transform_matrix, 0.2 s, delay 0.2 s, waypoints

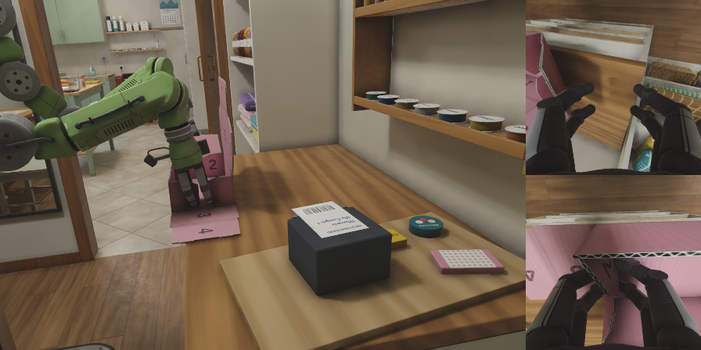R 555 -94 858, 18 0 -98, -1 100 0, 0, tips 18 -6 144, 18 7 144, -18 7 145, -18 -7 146. L 540 296 908, 32 -32 -89, -3 94 -34, 55, tips 18 36 146, 18 -35 146, -18 -36 146, -18 35 146. Base. Camera 580 -942 1193, 14 94 -32, 98 -16 -6
right matrix: -0.983 -0.014 0.184 0.555 -0.014 1.000 0.001 -0.094 -0.184 -0.002 -0.983 0.858; gripper: 0.000; thumb: 0.018 -0.006 0.144; index: 0.018 0.007 0.144; middle: -0.018 0.007 0.145; ring: -0.018 -0.007 0.146
left matrix: -0.948 -0.027 0.317 0.540 -0.134 0.939 -0.318 0.296 -0.289 -0.344 -0.893 0.908; gripper: 0.055; thumb: 0.018 0.036 0.146; index: 0.018 -0.035 0.146; middle: -0.018 -0.036 0.146; ring: -0.018 0.035 0.146
base: 0.000 0.000 0.000

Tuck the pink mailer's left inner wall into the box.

right matrix: -0.984 -0.016 0.178 0.549 -0.016 1.000 0.004 -0.094 -0.178 0.001 -0.984 0.843; thumb: 0.019 0.010 0.137; index: 0.018 -0.018 0.131; middle: -0.018 -0.018 0.130; ring: -0.018 0.020 0.130
left matrix: -0.947 -0.030 0.320 0.541 -0.136 0.940 -0.314 0.288 -0.292 -0.341 -0.894 0.911; gripper: 0.056; index: 0.018 -0.036 0.146
base: 0.000 0.000 -0.001
